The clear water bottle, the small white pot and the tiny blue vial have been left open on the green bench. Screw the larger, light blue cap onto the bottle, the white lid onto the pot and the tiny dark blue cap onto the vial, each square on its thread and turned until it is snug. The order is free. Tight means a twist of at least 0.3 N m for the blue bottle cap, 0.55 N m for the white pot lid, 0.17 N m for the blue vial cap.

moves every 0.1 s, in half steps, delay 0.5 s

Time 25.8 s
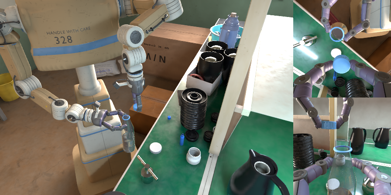C540 R475663402598505482482500402033t500475646i500525646e358641441 L487645407500600500470500595025t500520645i500478646e518554446

L490502499
hold
hold
hold
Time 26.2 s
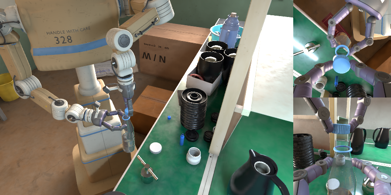C540 R475663402598505482482500402033t500475646i500525646e358641441 L479646403500600500469500595025t500520645i500478646e510556441

hold
hold
L501498504
hold
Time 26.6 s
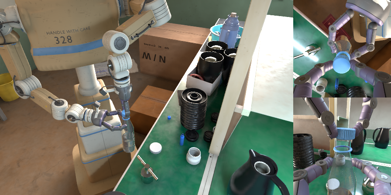C540 R475663402598505482482500402033t500475646i500525646e358641441 L476648402500600500469500595025t500520645i500478646e508557440

hold
hold
L499498504
L498498506
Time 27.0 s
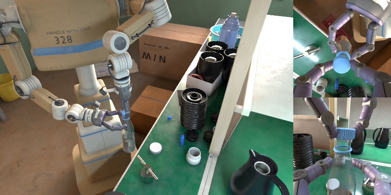C540 R475663402598505482482500402033t500475646i500525646e358641441 L476648402500600500469500595025t500520645i500478646e508557440

L498502506
L499504504
L499506504
L497508503
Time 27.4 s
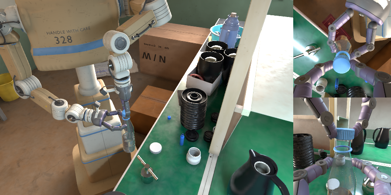C540 R475663402598505482482500402033t500475646i500525646e358641441 L477648402500600500469500595025t500520645i500478646e509557440

L497510503
L499508502
L499506502
hold
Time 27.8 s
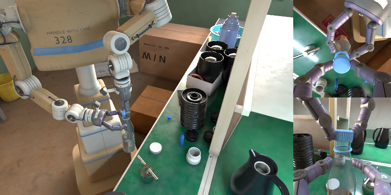C540 R475663402598505482482500402033t500475646i500525646e358641441 L476649403500600500469500595025t500520645i500478646e509558440

L499502504
hold
hold
hold
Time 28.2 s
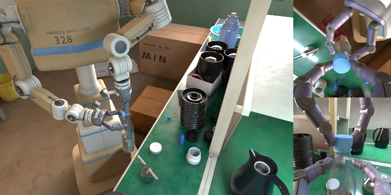C540 R475663402598505482482500402033t500475646i500525646e358641441 L476651402500600500469500595025t500520645i500478646e508560440

Rt500528488i500461482 L499500504500508500500t500474488i500540478
Rt500529487i500459480 L499500502500522500500t500473487i500541477
Rt500530486i500459479 L499500502500544500500t500472487
L499500504500564500500i500541477e490486499
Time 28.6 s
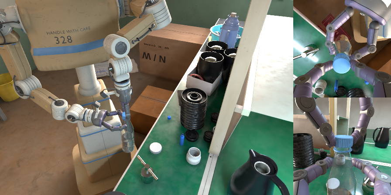C540 R475663402598505482482500402033t500475646i500525646e358641441 L476651402500600500469500595025t500520645i500478646e509560440

L499500504501584498500
L501502503501598498500
L499500502500602500500
L499500502502604501500e485480499
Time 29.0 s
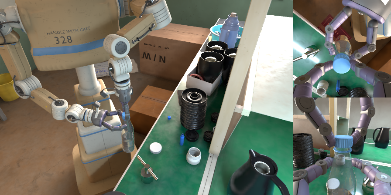C540 R475663402598505482482500402033t500475645i500525646e358641441 L476651402500600499475500597025t500520645i500479646e508560440

L499500502500604500500
L501500503500604500500
L499500504500602500500
L499500502501602498500
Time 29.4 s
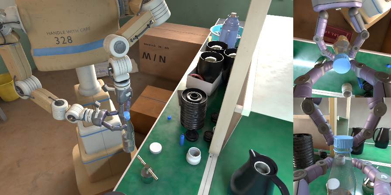C540 R475663402598505482481500402032t500476645i500525646e358641441 L476651402500600499540500592024t500520645i500479646e507555440

L499500502501604498500e488492498
L499500502500602500500e496500499
L499500502500604500500e501506498
L499500502500606500500
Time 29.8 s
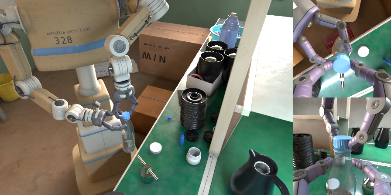C540 R475663402598505482481500402032t500476645i500525646e358641441 L476651402499600500588501548024t500520645i500479646e505552440

L499500502500602500500e497506497
L499500504498604499500
L499500504498602499500e500502500
L499498504501604498500e497508497
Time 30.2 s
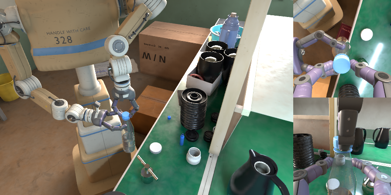C540 R475663402598505482482500402032t500476645i500525646e358641441 L476651402500600500597501477024t500520645i500479646e503550440

L499498504501604498500
L499500504500602500500e498502499
L499500504500602500500e500502500
L499498504500602500500e501506498
